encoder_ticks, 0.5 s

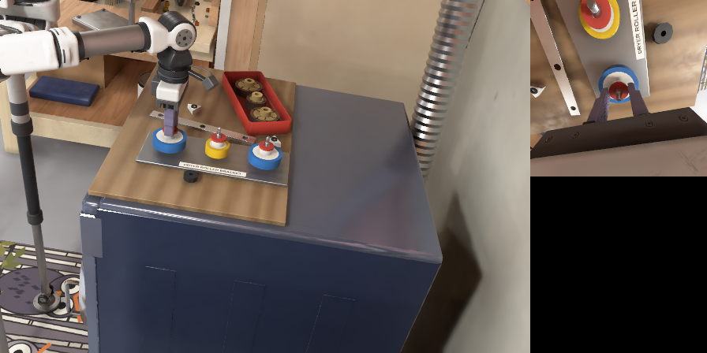R joints 86 106 -78 123 -70 91 40, 599 -141 82, 0 0 -100, -2 -100 0, 33. Torso joints 678. Base. Camera 784 -1221 773, 3 81 -59, 99 7 15
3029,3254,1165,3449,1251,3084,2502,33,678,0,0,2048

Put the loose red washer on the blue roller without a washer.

3029,3254,1163,3449,1250,3084,2503,45,678,0,0,2048
